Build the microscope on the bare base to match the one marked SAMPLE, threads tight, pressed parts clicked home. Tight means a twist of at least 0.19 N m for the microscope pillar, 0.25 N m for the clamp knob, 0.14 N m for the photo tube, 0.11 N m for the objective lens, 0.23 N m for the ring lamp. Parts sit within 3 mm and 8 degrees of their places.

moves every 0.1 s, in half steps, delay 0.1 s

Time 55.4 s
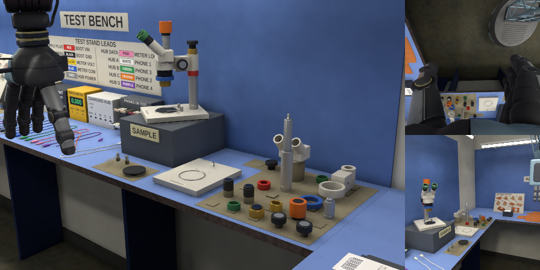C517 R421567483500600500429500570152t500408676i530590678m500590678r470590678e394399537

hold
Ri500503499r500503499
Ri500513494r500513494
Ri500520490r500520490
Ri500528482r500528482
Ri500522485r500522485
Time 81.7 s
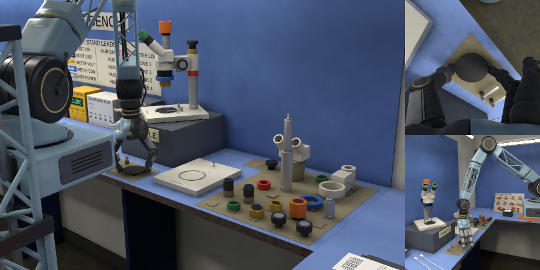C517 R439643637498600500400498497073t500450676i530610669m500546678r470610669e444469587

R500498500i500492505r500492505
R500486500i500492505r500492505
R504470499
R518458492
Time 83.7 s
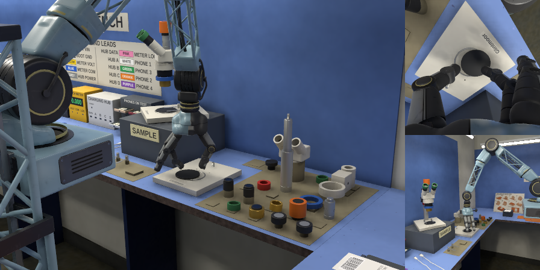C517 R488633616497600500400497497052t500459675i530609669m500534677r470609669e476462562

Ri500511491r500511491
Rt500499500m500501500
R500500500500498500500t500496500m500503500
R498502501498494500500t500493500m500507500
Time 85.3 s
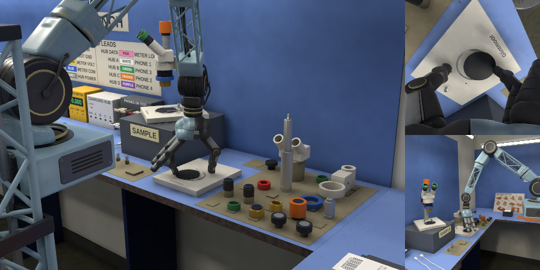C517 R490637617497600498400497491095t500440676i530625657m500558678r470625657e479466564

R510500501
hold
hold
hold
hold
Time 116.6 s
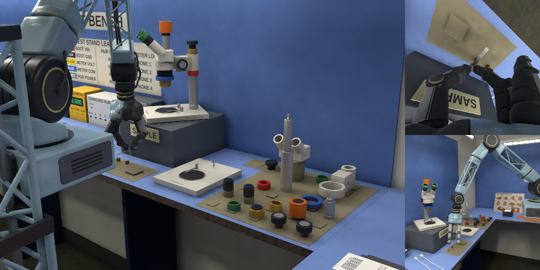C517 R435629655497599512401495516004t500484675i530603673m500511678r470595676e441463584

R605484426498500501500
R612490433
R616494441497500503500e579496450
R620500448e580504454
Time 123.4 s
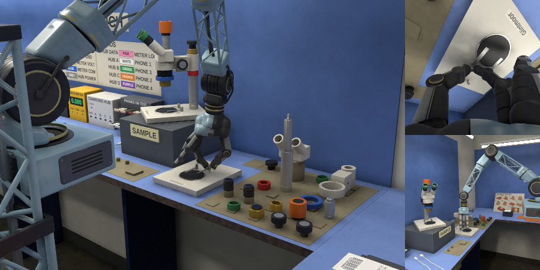C517 R503635623489599508401488512004t500484675i530603673m500511678r470595676e493471554

hold
hold
R500504498
hold
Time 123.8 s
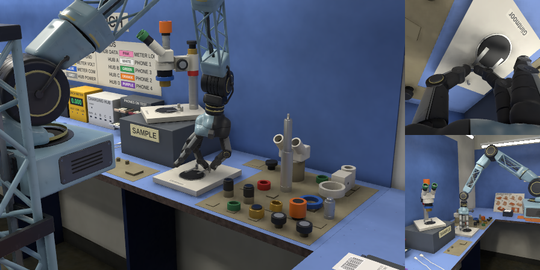C517 R503636623489599508401488512004t500484675i530603673m500511678r470595676e493471554

hold
R498504500
hold
hold
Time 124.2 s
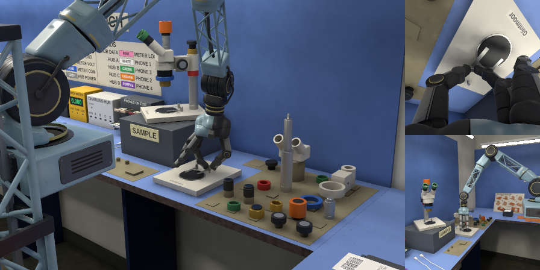C517 R503636623489599508401488512004t500484675i530603673m500511678r470595676e493471554

R500508500
R500510500
R500512500
R500512498
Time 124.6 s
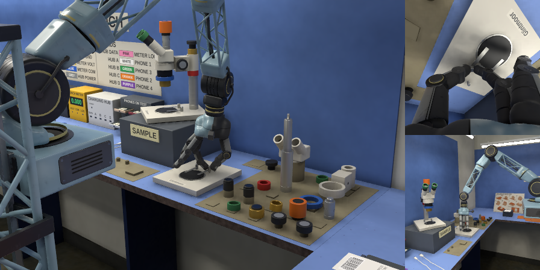C517 R503637623489599508401488512004t500484675i530603673m500511678r470595676e494472555

R500512500
R500512500
R500510502
R498508500
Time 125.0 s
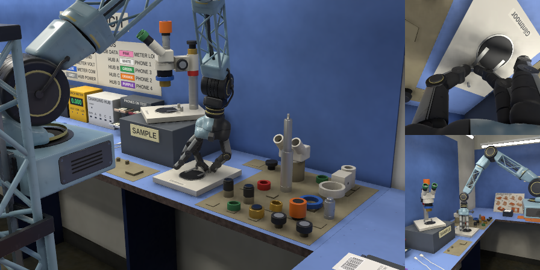C517 R503638623489599508401488512004t500485675i530603673m500511678r470595676e494473555

R498510500
hold
R499510498
R500512498
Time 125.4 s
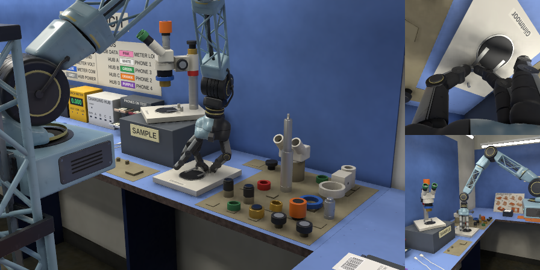C517 R503638623489599508401488512004t500485675i530603673m500511678r470595676e494473555

hold
hold
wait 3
R498506500
R500500500t500517493i500504498m500469483
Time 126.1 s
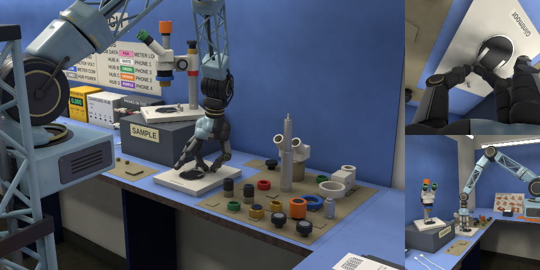C517 R503638623489599508401488512004t500485675i530603673m500511678r470595676e494473555

Rt500506498i500502499m500489496
Rt500500499i500500499m500500501
R500502500t500500499i500498501m500501500
Rt500500499
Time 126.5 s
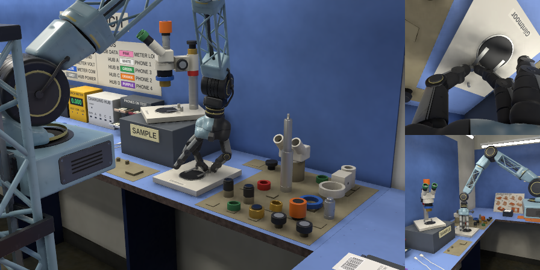C517 R503638623489599508401488512007t500483675i530603673m500513679r470595676e494473555

Rt500499500m500500499
Rt500497500i500503499m500503499r500504498
Rt500492501i500509495m500509499r500512494
Rt500490501i500512491m500509499r500517491
Rt500492501i500513491m500505500r500516490
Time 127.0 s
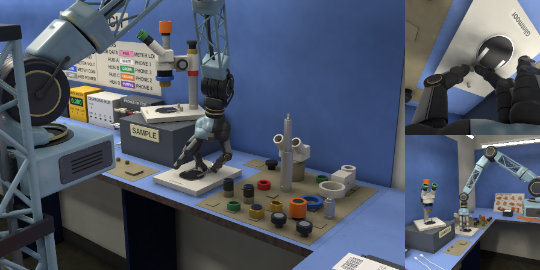C517 R503638623489599508401488512013t500480675i530606671m500516678r470599674e494473555

R500498500t500493501i500512491r500515490
R500484500t500495501i500510492r500513491
R502466499500504500500t500492501m500503500r500509493
R515442489498518500500t500493500i500503497m500507500r500506495
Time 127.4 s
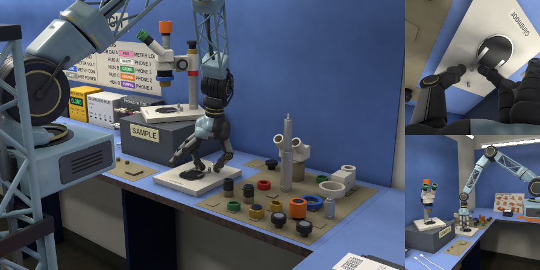C517 R503637623489599508401488512026t500473676i530621660m500522678r470619662e494472555

R530426479496536499500t500494500i500503497m500508500
R551410463496562499500t500497500i500504496m500506500e448430468
R565402448494580499500t500499500e438424466
R568396437492586498500t500501500i500505496
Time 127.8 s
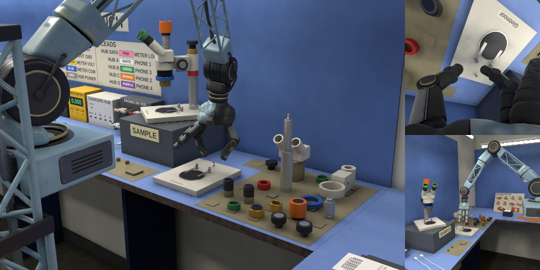C517 R510620618493599509410490543040t500466676i530621660m500529678r470625657e483457547

R569398431492582500500
R574406436492576500500i500503497
R585414447492568500500
R601426466494558500500
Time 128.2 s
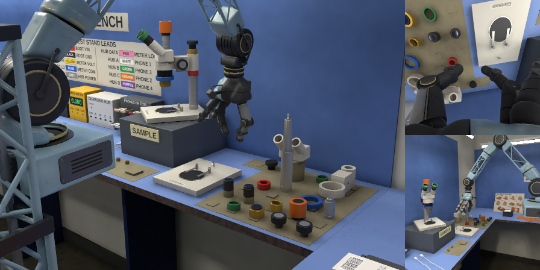C517 R523602606497600507443493582040t500467676i530625657m500530678r470625657e475448541

R615434479493550502500
R618442489495546503500
R609448493496540501500
R590458496496532499500
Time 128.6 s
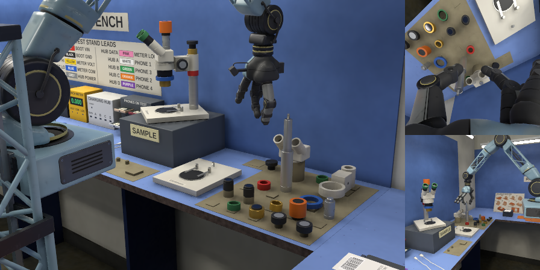C517 R545588601498600504478496597040t500467676i530625657m500530678r470625657e476448539

R571466495498526500500
R548480498498518500500
R530488497498510500500
R512494501
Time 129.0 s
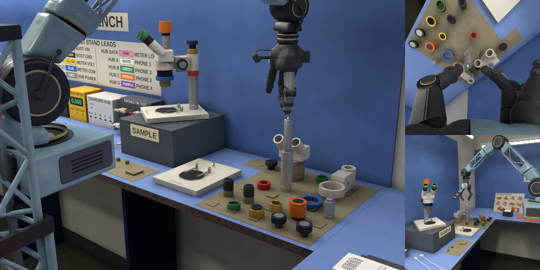C517 R560581600498600502497498600040t500467676i530625657m500530678r470625657e481452541

hold
hold
hold
R500500500
hold
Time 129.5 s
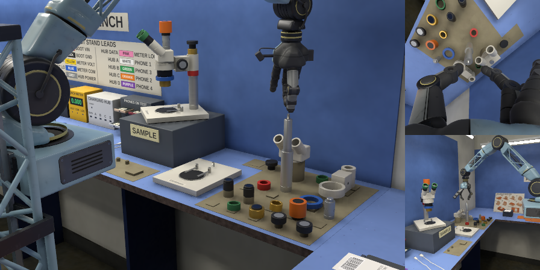C517 R562580600498600501499498600040t500467676i530625657m500530678r470625657e481452542

hold
R499512496502496500500
R498528493502488500500
R497550489502480500500
R497562487504476501500
R497564489502482500500
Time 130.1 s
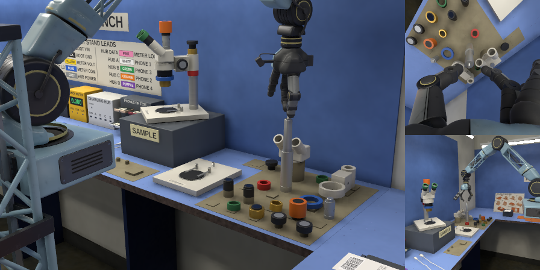C517 R562585599498600502491497600040t500467676i530625657m500530678r470625657e483454541

R498558493502490499500
R498542500
R500526500
R500510498500500500500
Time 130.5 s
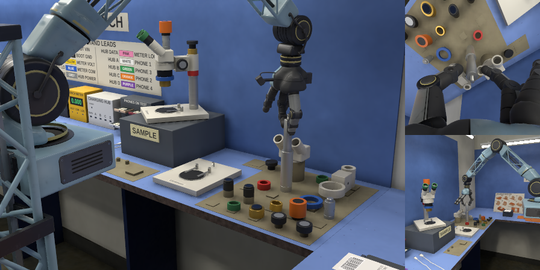C517 R561597598498600504482496598040t500467676i530625657m500530678r470625657e488457541

hold
R500500500
Rt500502500m500499500
Rt500505500m500495500
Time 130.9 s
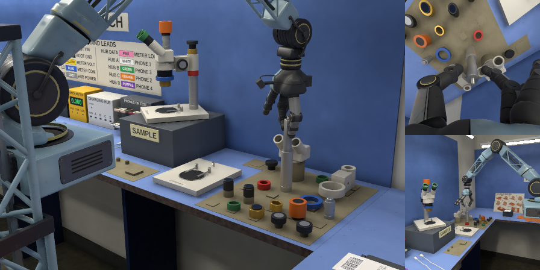C517 R561599598498600504482496598040t500467676i530625657m500530678r470625657e489458541

Rt500509500m500492500
Rt500511500m500489500
Rt500502499i500499501m500497499
Rt500511497i500495504m500484495r500496504
Rt500518492i500493506m500473487r500493506
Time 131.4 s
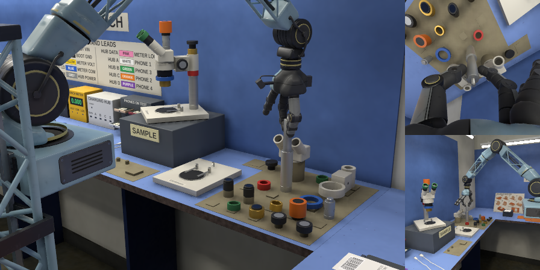C517 R561599598498600504482496598023t500476676i530625657m500521678r470625657e489458541

Rt500526489i500493506m500464481r500493506
Ri500492506m500465482r500492506
Rt500525489i500492506m500465482r500492506
Ri500492506r500492506
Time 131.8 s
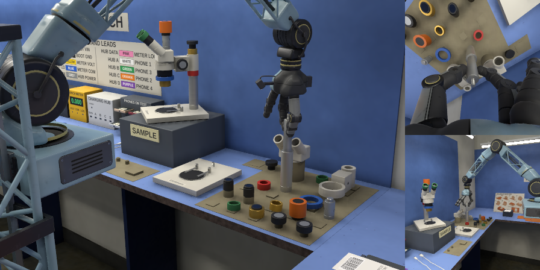C517 R561599598498600504482496598018t500478675i530617663m500519676r470617663e489458541

Ri500492505r500492505
Ri500492505r500492505
Ri500492505r500493504
Ri500492505r500492504
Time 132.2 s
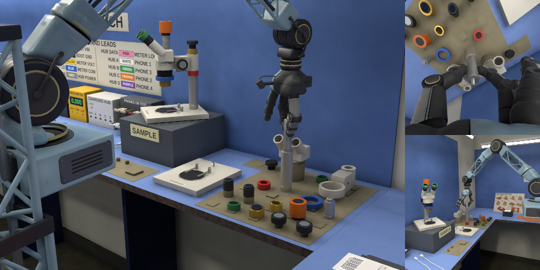C517 R561599598498600504482496598018t500478675i530607670m500519676r470607670e489458541

R498496500i500493504
Rr500494503
Rr500494503
R500496500
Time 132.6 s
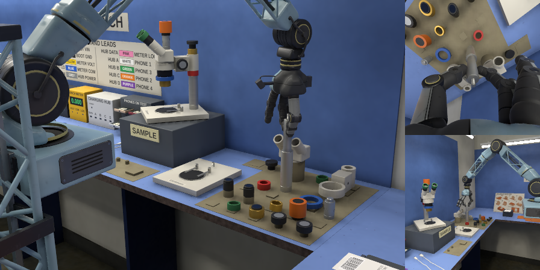C517 R561599598498600504482496598018t500478675i530599675m500519676r470599674e489458541

hold
hold
R500480500i500498500
R500464500
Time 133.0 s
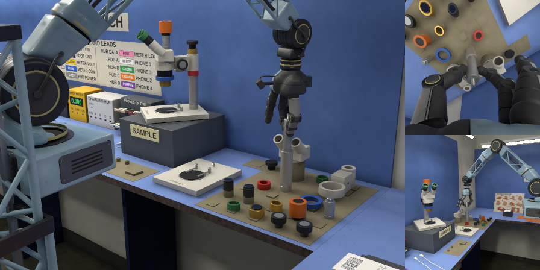C517 R561599598498600504482496598018t500478675i530598675m500519676r470595676e488458541

R498444500i500498501
R491434504
R472440520500498500500
R447458538
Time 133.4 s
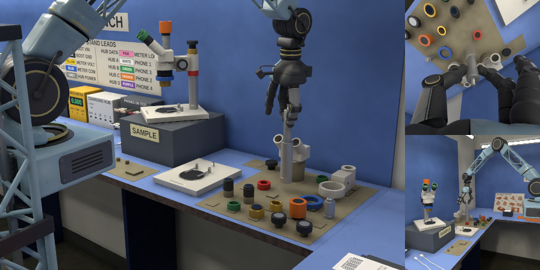C517 R560588598498600504482496598018t500478675i530596676m500519677r470595676e483453539

R419476558500496500500
R400482570500494500500
R388482575500492500500
R386484576500490502500
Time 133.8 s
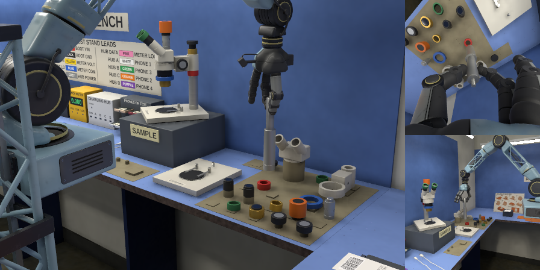C517 R546584608498600504479496598018t500478675i530596676m500519677r470595676e476449542

R388490575500490502500
R391496573500490500500
R399504572500488500500
R413510569500488500500
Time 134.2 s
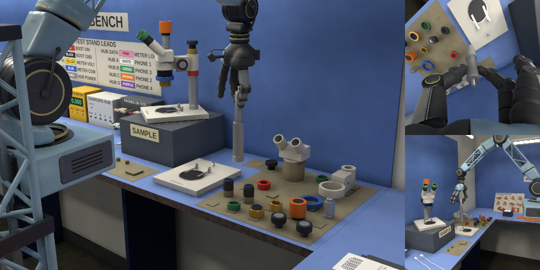C517 R524582623498600503473496596018t500478675i530596676m500519677r470595676e466446547

R433514560500492502500
R451514547501494502500
R467508531502496500500
R479504517
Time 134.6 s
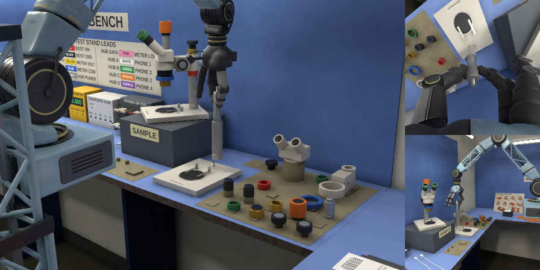C517 R509585635497600503467496594018t500478675i530596676m500519677r470595676e462447554

R490498508500498500500
R497496503
R500496500
hold
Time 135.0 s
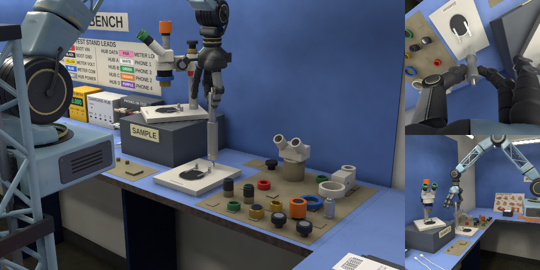C517 R506586638497600503465496594018t500478675i530596676m500519677r470595676e461448555

hold
hold
hold
hold
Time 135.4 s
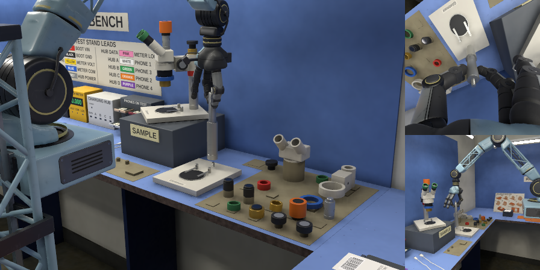C517 R506586638497600503465496594018t500478675i530596676m500519677r470595676e462448555

R500498500
R500500500
R500504500
R502506499502500500500
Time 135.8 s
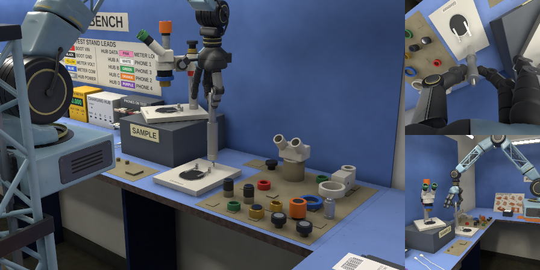C517 R506587638497600503465496594018t500478675i530596676m500519677r470595676e462448555

R502508499
R502508499e500506506
R500506500e498504508
Re499502504
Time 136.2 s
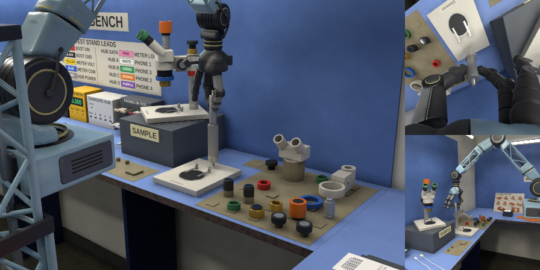C517 R506589638497600504465495594018t500478675i530596676m500519677r470595676e462449556

R500498500
R500500498
R500502500500500502500
R500504500
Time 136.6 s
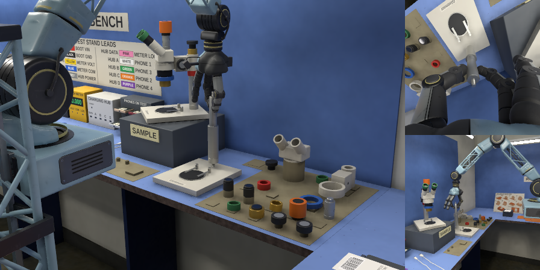C517 R506590638497600504465495594018t500478675i530596676m500519677r470595676e462449556

R500506498
R500508498
hold
R500508500500500500500
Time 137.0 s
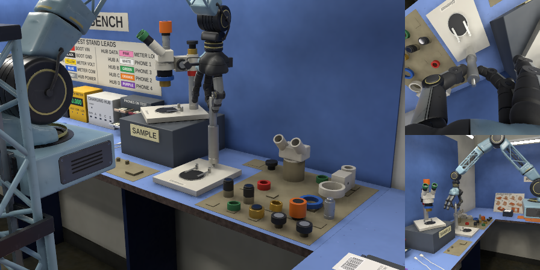C517 R507590638496600504465495594018t500478675i530596676m500519676r470595676e463450557

hold
hold
R499502498
R499496498
R499492498
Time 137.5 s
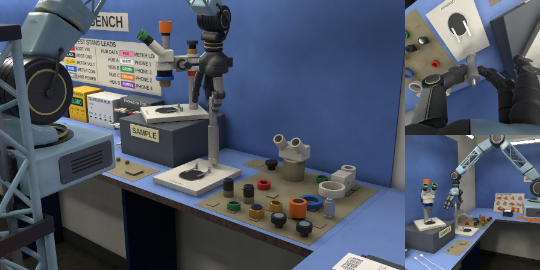C517 R507590638496600504465495594018t500478675i530596676m500519677r470595676e463450557

R500488500
R500488500
hold
hold
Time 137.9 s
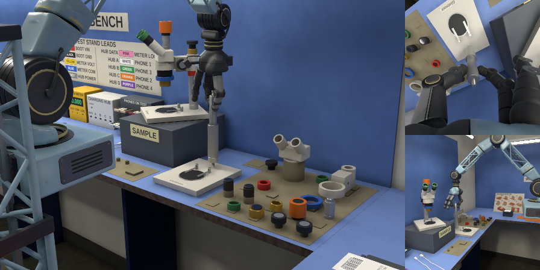C517 R506589638496600504465495594018t500478675i530596676m500519677r470595676e463449556

hold
hold
hold
hold
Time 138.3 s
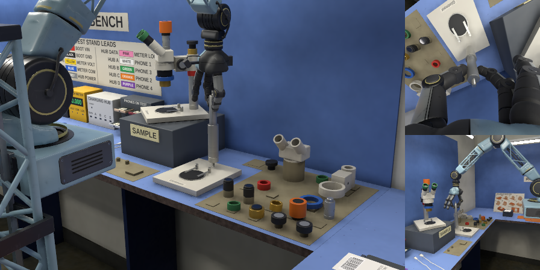C517 R506589638496600504465495594018t500478675i530596676m500519677r470595676e463449556

hold
hold
hold
R500498500
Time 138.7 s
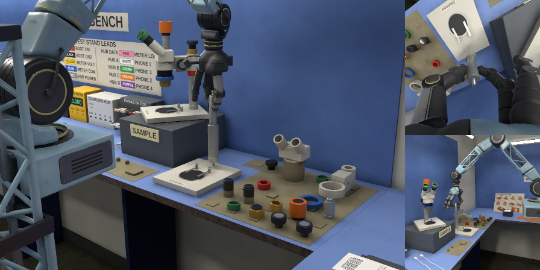C517 R506589638496600504465495594018t500478675i530596676m500519677r470595676e463449556

hold
R500500498
R500500498502500500500
hold
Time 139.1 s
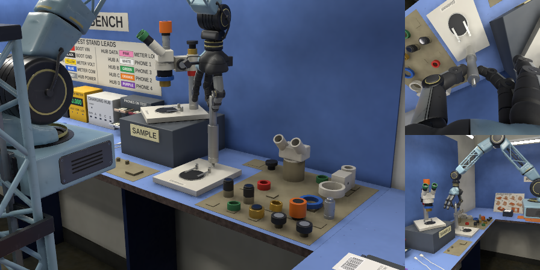C517 R507589638496600504465495594018t500478675i530596676m500519677r470595676e463449556

hold
R498498500
R498500500
R500502500
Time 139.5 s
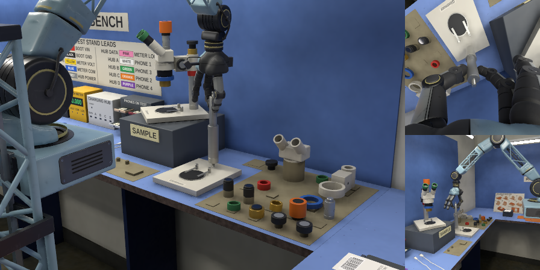C517 R506590638496600505465494594018t500478675i530596676m500519677r470595676e463449556

R500502500
R500504500
R498504500
hold
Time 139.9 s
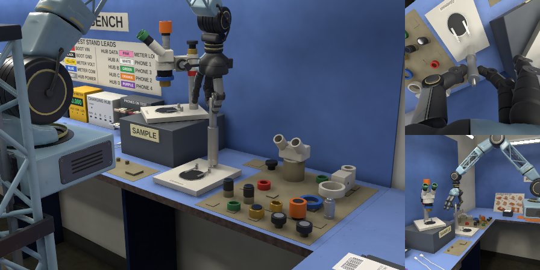C517 R506591638496600505465494594018t500478675i530596676m500519677r470595676e464450557

R500498498
hold
hold
hold
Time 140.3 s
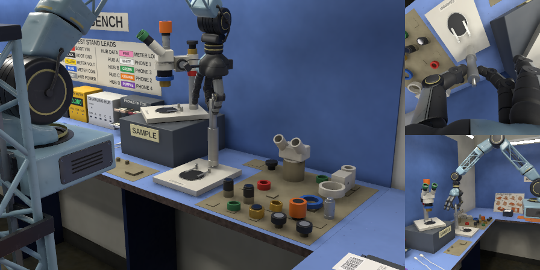C517 R507592638496600505465494594018t500478675i530596676m500519677r470595676e464450556

hold
R500502500i500499500m500463481
R500506500500506498500
R498506500500540498500
R502502499500576500500
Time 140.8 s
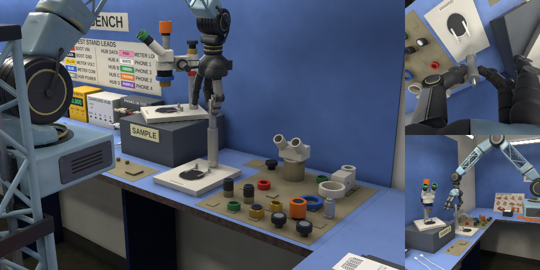C517 R506592638497600505469494595018t500478675i530595676m500519677r470595676e463450557

R500502498500594500500
R501502496500598500500
R501502496500598500500
R501502496500596500500
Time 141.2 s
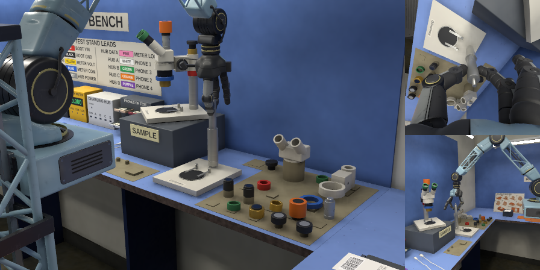C517 R506592638501600505533495594018t500478675i530595676m500519677r470595676e455449561

R501504496500596500500
R500504494500596500500
R500504494500596500500
R500504494500596500500e447514538
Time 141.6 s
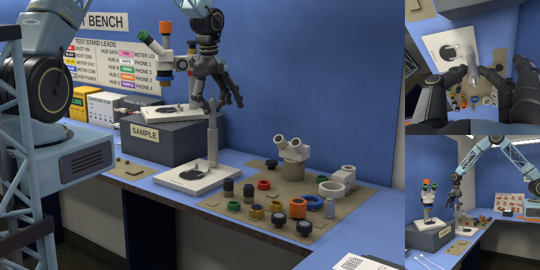C517 R506592638504600504585495553018t500479674i530595676m500519677r470595676e446449567

R498504493498596500500
R498504493498598500500
R498504493498600500500
R496504491498600500500
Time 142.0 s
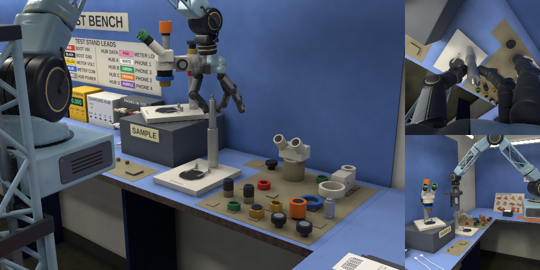C517 R506592638506600500599494487018t500479675i530595676m500519677r470595676e436452574

R496506493498600500500
R494506492500600500500
R494506492500600500500
R494506492498600501500
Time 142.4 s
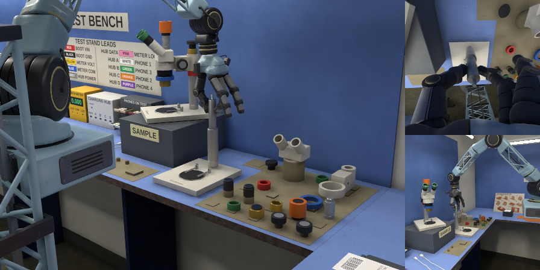C517 R506592638505600496566494425018t500478675i530595676m500519677r470595676e429457581

R494506492498602501500t500523490m500464481
R493510494498604500500t500511496m500482493
R491510494500604500500t500501500m500500501
R491510494500574502500t500500499m500501500
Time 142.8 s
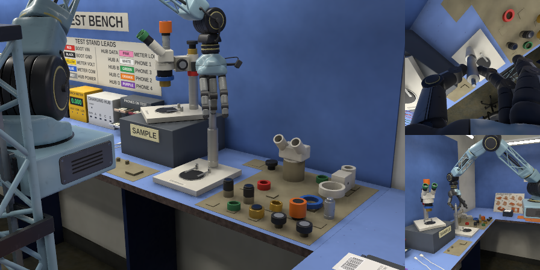C517 R507592638501600493500493400019t500477675i530595676m500519677r470595676e423464588

R493510496498500501500t500501500
R497504495498432500500t500501500m500501500
R500500494498400500500t500500499m500502500
R500498494500396502500t500499499m500503500
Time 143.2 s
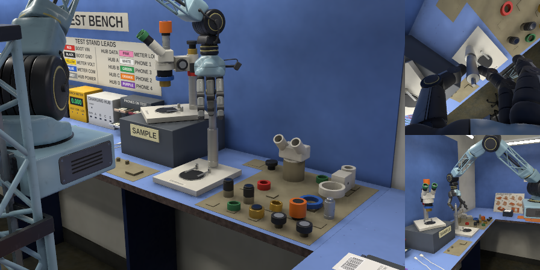C517 R505593638501600493508493401022t500475675i530595676m500520677r470595676e422465589

R501500496500396502500
R500500498500396500500
R500498498500398500500e527472468
R500498498500402500500i500504498r500504498
